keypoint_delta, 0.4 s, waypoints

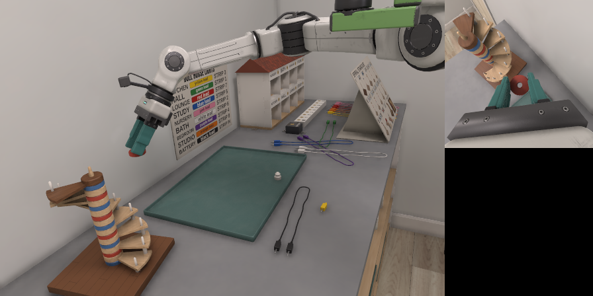R -240 279 739, -52 80 -31, -51 0 86, 38. Base. Camera 509, -4 38 92, 100 10 0

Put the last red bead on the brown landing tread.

R460445414517500492510499468 B500500500
